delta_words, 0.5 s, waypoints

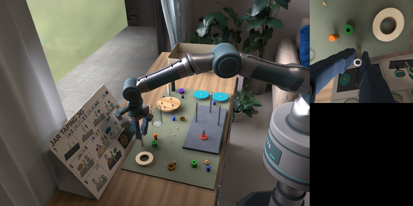R -133 779 877, 0 100 0, -75 0 -67, 14. Base. Camera 856, -4 57 82, 100 8 0

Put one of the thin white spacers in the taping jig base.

R right 3 up 30 away 1 tipaway 0 close 6 B500500500
